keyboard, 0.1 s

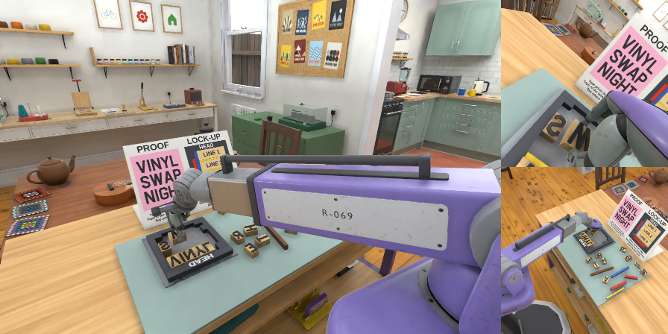R -218 485 648, 0 100 0, -58 0 82, 19, tips 15 17 122, 15 70 123, 7 33 73, -8 29 66, -17 31 58. Base. Camera 550, 0 38 92, 100 -1 0

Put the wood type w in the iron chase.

> a2 f5 w2 x15
